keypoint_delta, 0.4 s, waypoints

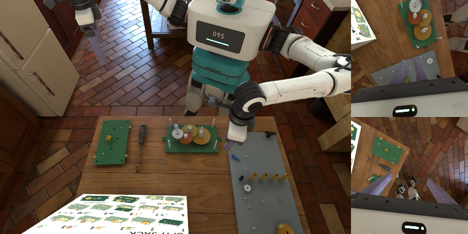R -302 455 625, 1 100 0, -30 0 95, 128. L 170 626 306, -1 100 0, 27 0 96, 28. Base. Camera 812, -3 83 56, 100 3 0

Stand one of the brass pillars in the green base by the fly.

R500500500 L601536425508501496496500500
